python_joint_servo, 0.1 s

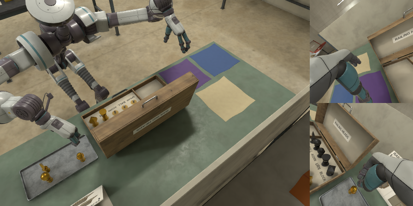R joints -24 108 72 109 89 -62 22, 739 -372 187, 1 0 -100, 96 29 1, 0, tips 21 46 153, 30 66 155, 6 67 154. L joints 120 60 -47 104 71 -98 35, 751 369 308, 0 0 -100, -100 0 0, 119, tips 22 14 152, 30 -130 154, 6 -130 154. Torso joints 279. Base. Camera 1358 -429 1056, -43 43 -79, 74 67 -4
right.servo_j([-0.416, 1.883, 1.258, 1.906, 1.545, -1.086, 0.385])
right.gripper.move(0.000)
right.move_thumb(0.021, 0.046, 0.153)
right.move_index(0.030, 0.066, 0.155)
right.move_middle(0.006, 0.067, 0.154)
left.servo_j([2.095, 1.047, -0.827, 1.814, 1.244, -1.709, 0.608])
left.gripper.move(0.119)
left.move_thumb(0.022, 0.014, 0.152)
left.move_index(0.030, -0.130, 0.154)
left.move_middle(0.006, -0.130, 0.154)
torso.move(0.279)
base.move(0.000, 0.000, 0.000)

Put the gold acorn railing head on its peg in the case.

right.servo_j([-0.421, 1.881, 1.253, 1.902, 1.542, -1.077, 0.379])
right.gripper.move(0.022)
right.move_thumb(0.021, 0.036, 0.154)
right.move_index(0.030, 0.081, 0.156)
right.move_middle(0.006, 0.080, 0.155)
